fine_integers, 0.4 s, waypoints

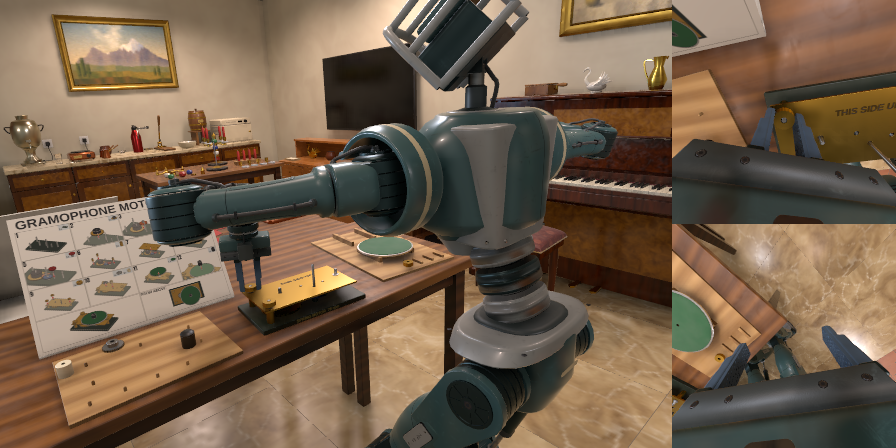R 267 -370 975, 0 0 -100, -58 -82 0, 101. L 414 303 868, 0 0 -100, -46 -89 0, 26. Base. Camera -441 705 1272, 76 -59 -28, -63 -78 -6
26736,-37041,97492,-29949,9474,80,10121,41415,30298,86828,-30506,7473,-71,2649,0,0,0

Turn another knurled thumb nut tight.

26746,-37063,97486,-29944,9476,80,10121,41463,30237,86824,-23293,21033,30,1800,4,-16,-2
